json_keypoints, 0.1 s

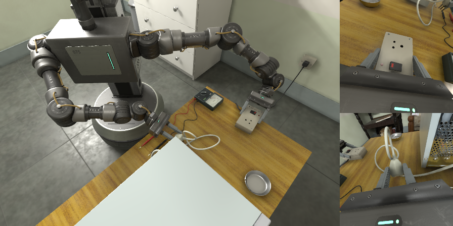R 431 387 79, 44 83 -34, 88 -47 0, 34. L 300 755 36, 66 -51 -55, -61 -79 0, 84. Camera 821 406 801, -58 -6 -81, -3 100 -6
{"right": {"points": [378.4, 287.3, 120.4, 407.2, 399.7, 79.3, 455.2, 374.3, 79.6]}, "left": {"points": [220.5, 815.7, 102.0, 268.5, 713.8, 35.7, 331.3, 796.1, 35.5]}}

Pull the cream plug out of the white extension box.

{"right": {"points": [378.4, 287.6, 102.9, 422.1, 392.1, 62.1, 440.4, 382.5, 62.1]}, "left": {"points": [220.2, 815.6, 102.8, 271.4, 717.6, 36.8, 328.2, 792.0, 36.7]}}
